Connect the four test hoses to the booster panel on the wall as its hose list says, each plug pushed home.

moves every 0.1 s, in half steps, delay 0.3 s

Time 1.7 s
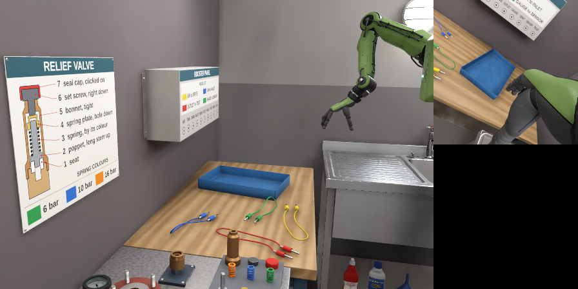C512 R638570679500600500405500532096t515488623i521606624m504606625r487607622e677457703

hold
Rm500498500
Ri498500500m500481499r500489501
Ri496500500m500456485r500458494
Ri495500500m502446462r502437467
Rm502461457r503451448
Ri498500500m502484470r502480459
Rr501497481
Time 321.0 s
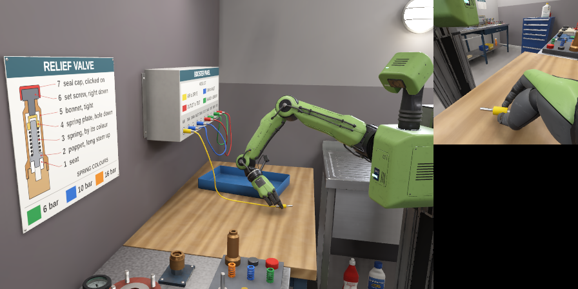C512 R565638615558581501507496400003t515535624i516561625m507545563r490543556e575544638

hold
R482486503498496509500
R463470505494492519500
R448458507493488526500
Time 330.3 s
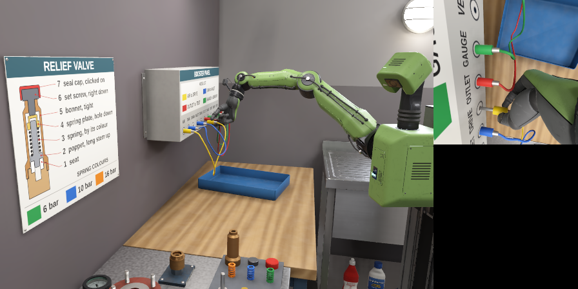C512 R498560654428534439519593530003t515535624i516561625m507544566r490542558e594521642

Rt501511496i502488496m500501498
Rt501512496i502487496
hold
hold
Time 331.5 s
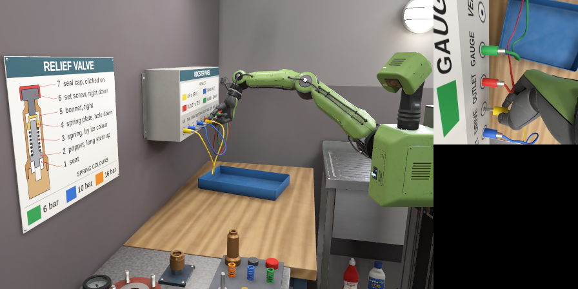C512 R496560655429538441520592534003t515535624i515561625m507545563r490543556e591522639

Rt503510497i502490497m500501499r500501499
Rt503511497i502489497m500501498
Rt503512497i501487496
hold
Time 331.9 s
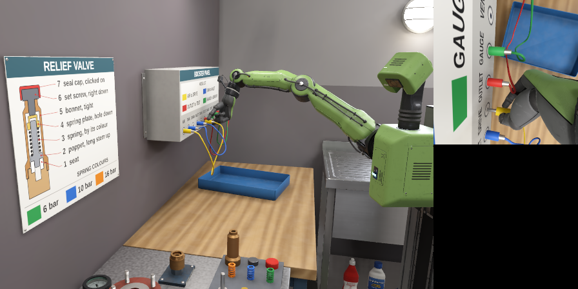C512 R494560655430542442521589539002t513536624i516561625m507544565r490542557e587524637

Ri502488496
hold
hold
R496500499503498497500t504514495i503485495
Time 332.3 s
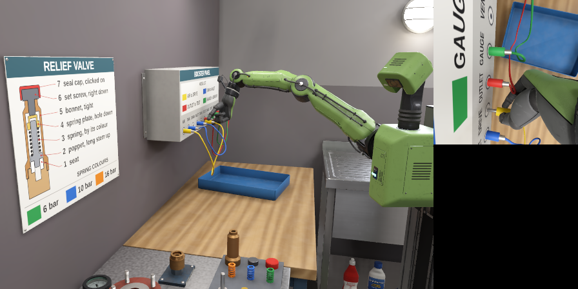C512 R494560656430542442521589539002t513536624i516560625m507545563r490543556e587524637

R496498499505496494500t505522491i504477491
R496498499t505524490i504476490
R496500499503498497500
R492500501504500498500t504521491
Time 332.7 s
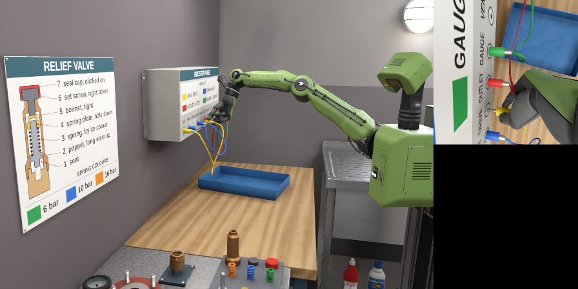C512 R494560656431543442522589540001t513536624i516560625m507545563r490543556e586525637

R487504499508500497500t503514494i502483492
R487504499t503515494i502482492m500500501
Rt504516493i501482491
Rt503513495i498487494
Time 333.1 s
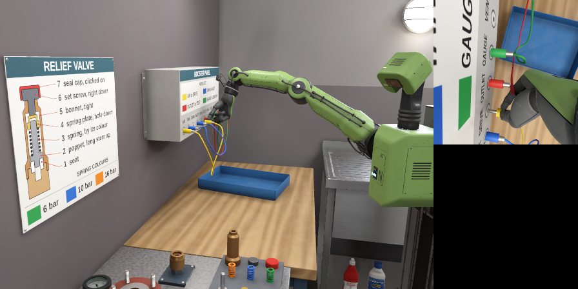C512 R494559656433546442524587542000t514542622i518556624m507545563r490543556e584527636

R487504499t502508497i496493497m500499501r500499501
Rt502502500i496498500m500499502r500499502
R493506493503496500500t503501500i499500500m500499503r500499503
Ri500499500m500499504r500499503
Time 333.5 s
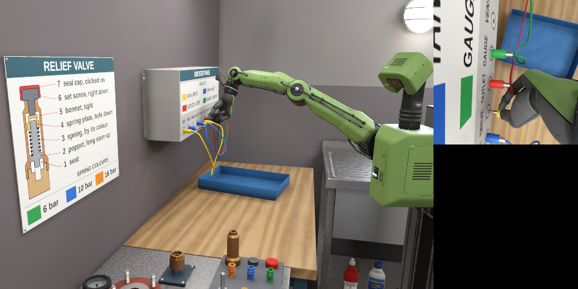C512 R494559657432548444525587544000t513542622i521553623m507545564r490543556e582529635

Rr500499503
Rm500500502
hold
Rm500500501r500500501
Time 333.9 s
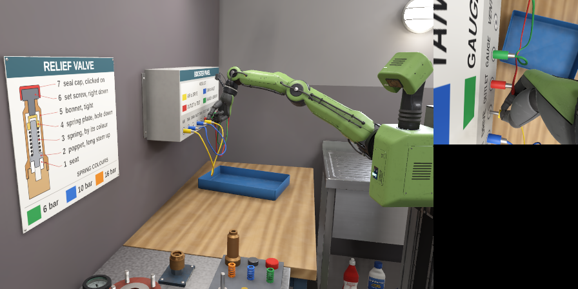C512 R493559657432548444524586544000t514542622i516555624m507544567r490542559e582529635

hold
R498504496499498499500t501499501i500500499m499500502r500500502
R505504497494498500500t501491502i499506501r500499503
Rt501486502i499511502m500500502r500499504
Rt500486501i499512501m500500502
Ri499510500m500500502
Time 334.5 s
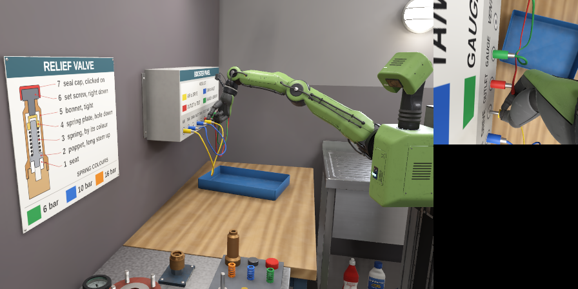C512 R494559657433548443524586544000t515541623i516555624m506544570r490541563e582529635

R501498501i499504500m500500502
R502494510503500500500t500499500i500500501m500500502
R503490518507500498500
R501492520508500497500i500498500
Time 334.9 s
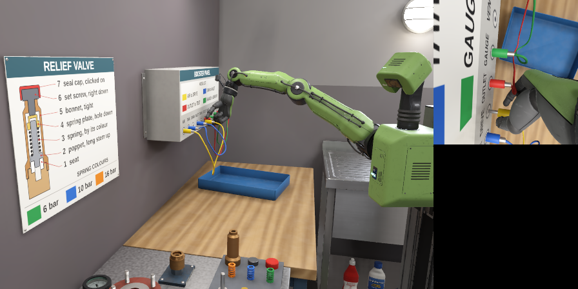C512 R494560656433547442524587543014t515527624i515568625m506544573r490540566e584527636

R501492517508500497500
R502494513506500500500
hold
Ri501498499
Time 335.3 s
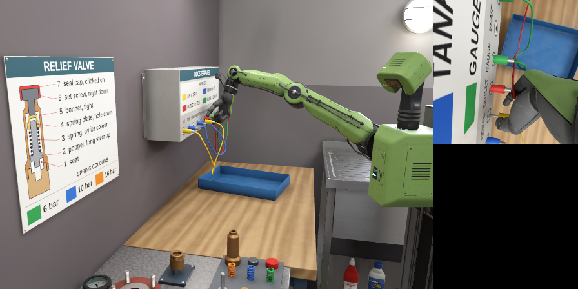C512 R494558659434550444525585546015t515526624i515568626m506543574r490540566e581531635

hold
R502496507i501498499
hold
R507494514500498503500t500503500i501497500
